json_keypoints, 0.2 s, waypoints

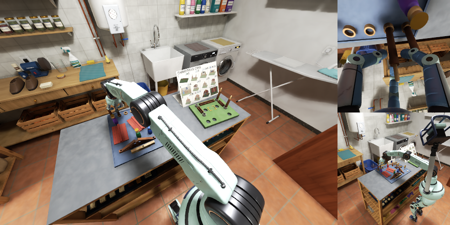R 756 224 115, 43 12 -90, 48 81 34, 30, tips 0 -23 146, 20 12 147, -20 12 147. Base. Camera 41 171 684, 60 -33 -73, -48 -87 0
{"arm": {"points": [704.9, 209.6, 222.2, 743.9, 203.8, 106.2, 767.8, 244.6, 123.0], "thumb": [0.0, -22.9, 146.5], "index": [20.3, 11.8, 146.7], "middle": [-19.8, 11.6, 146.7]}, "base": [0.0, 0.0, 0.000]}

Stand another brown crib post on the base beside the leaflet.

{"arm": {"points": [705.5, 209.1, 222.6, 745.7, 207.2, 107.7, 765.7, 241.2, 121.7], "thumb": [0.0, -16.9, 146.5], "index": [15.3, 8.8, 146.7], "middle": [-14.8, 8.6, 146.7]}, "base": [-0.1, 0.2, 0.000]}
